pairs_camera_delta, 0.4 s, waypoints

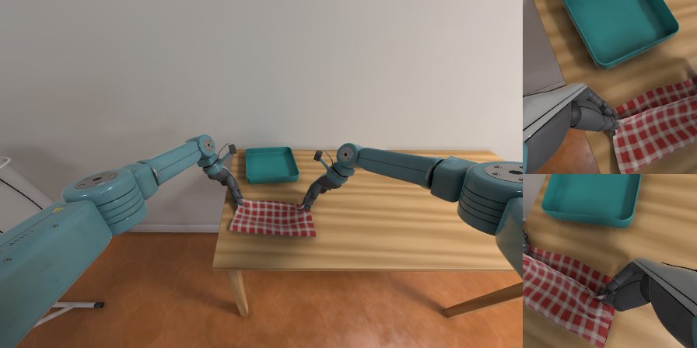R 145 115 617, -54 84 -5, 4 8 100, 0, tips 14 44 123, 22 50 125, 4 49 126. L -76 95 639, 46 88 -10, -4 -9 -100, 0, tips 15 -45 125, 23 -51 126, 4 -45 125. Base. Head 0 43. Camera 530, 0 -73 -68

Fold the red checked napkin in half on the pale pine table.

R: position x=+0 y=-1 z=+0 rotation rx=+0.0 ry=+0.0 rz=+0.0 thumb thumb_x=+1 thumb_y=-8 thumb_z=+0 index index_x=+0 index_y=+9 index_z=+0 middle middle_x=+0 middle_y=+14 middle_z=+0 | L: position x=+0 y=-3 z=-1 rotation rx=+0.5 ry=+0.0 rz=+0.0 thumb thumb_x=+0 thumb_y=+9 thumb_z=-1 index index_x=-1 index_y=-7 index_z=-1 middle middle_x=+0 middle_y=-15 middle_z=+0
